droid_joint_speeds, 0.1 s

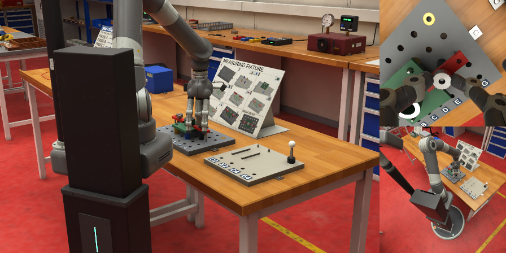R joints -36 24 -46 119 9 54 127, 513 -26 99, 0 0 -100, -97 -25 0, 23, tips 0 -25 175, 30 94 177, 0 21 177, -30 94 176. Torso joints 732. Base. Camera -1105 -778 674, 85 42 -32, 44 -90 -3

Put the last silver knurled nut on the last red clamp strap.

[-0.19, 0.08, -0.25, 0.01, 0.15, 0.07, 0.85, 0.95, 0.000, 0.000, 0.000, 0.000, 0.000, 0.000, 0.000, 0.000, 0.000, 0.000, 0.000, 0.000, 0.001, 0.000, 0.000, 0.00]
